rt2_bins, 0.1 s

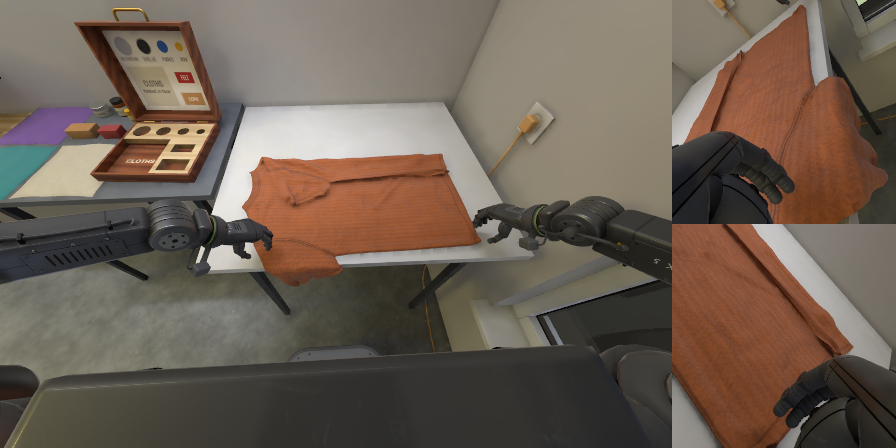R 407 -401 833, 0 0 -100, 96 29 0, 37, tips 12 15 105, 18 64 105, 3 64 106, -11 64 102, -23 65 92. L 386 176 828, 0 0 -100, -49 87 0, 36, tips 12 -15 104, 18 -64 106, 3 -64 105, -11 -64 103, -23 -65 92. Base. Head -3 56. Camera 123 -4 1324, 56 -3 -83, -5 -100 0

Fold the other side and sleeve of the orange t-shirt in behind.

0 128 128 126 128 127 127 139 128 128 128 128 128 128 128 128 128 128 128 128 128 128 128 128 127 126 128 128 128 141 128 128 128 128 128 128 128 128 128 128 128 128 128 128 128 128 128 128 128 128
